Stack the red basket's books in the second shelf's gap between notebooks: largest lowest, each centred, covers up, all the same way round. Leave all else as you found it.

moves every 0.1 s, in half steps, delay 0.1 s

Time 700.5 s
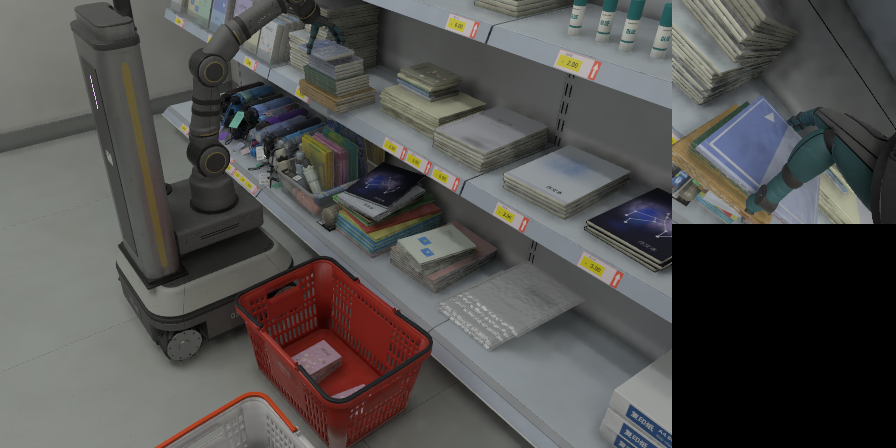C534 R494651713505600502581495559081t514482600i518595602m504595603e416646658

R532520521
R518518513t499522505i499486504m500493501
R509514505t499507503i500496502m500498501
Rt500499500i500500499m500501500
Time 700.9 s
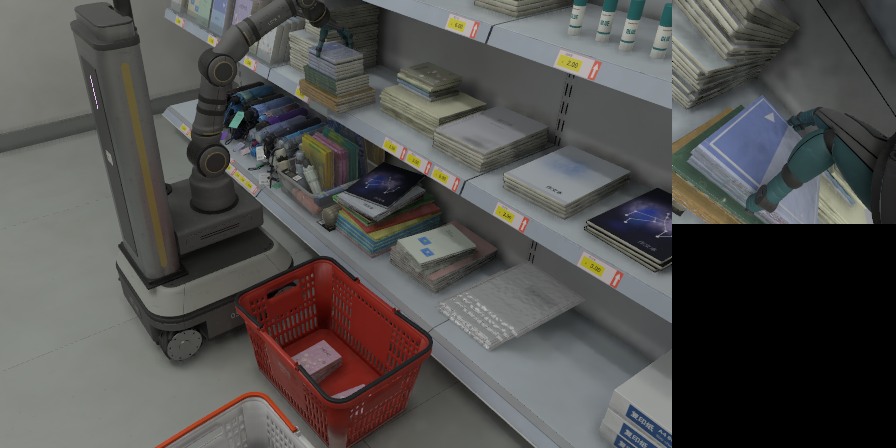C534 R498654715504600502581495558081t514483600i518596601m503595603e419647660

Rt500498499i500500499m500501499
Rt499499499i500501499m500501498
Rt501498498i500502499m500502498
Rt502495496i500506496m500506496
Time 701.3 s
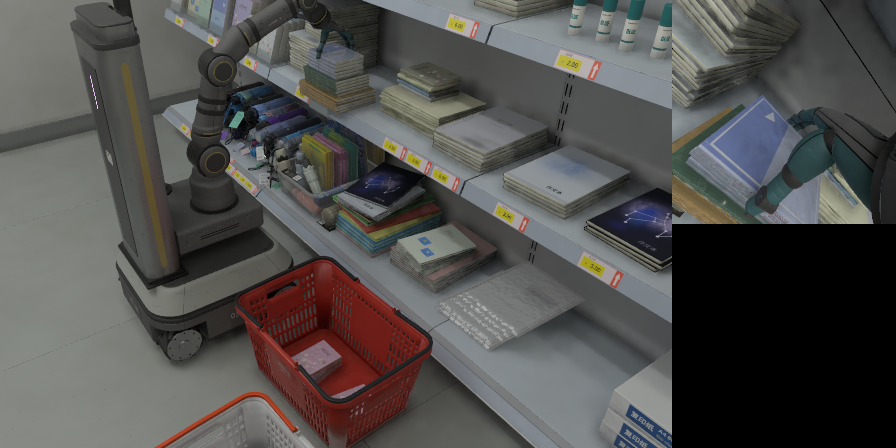C534 R498655716505600502581495558081t513479598i518598599m503598601e419647660

Rt498491492i500510492m500510493
Rt499494495i500507494m500508494
Rt499498498
R500498500501500498500m500501499
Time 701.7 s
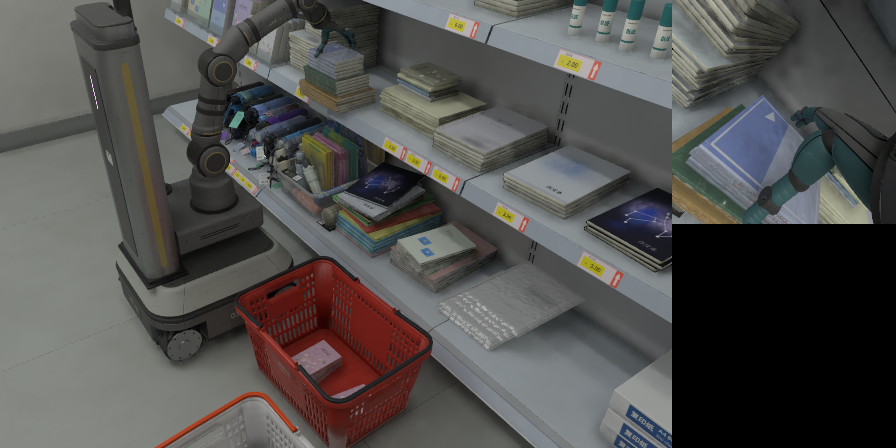C534 R498655716505600502581495558081t513472592i518606593m503607595e418647660

R496488495505500491500
R489478491511500485500
R473470479511500485500
R455468467
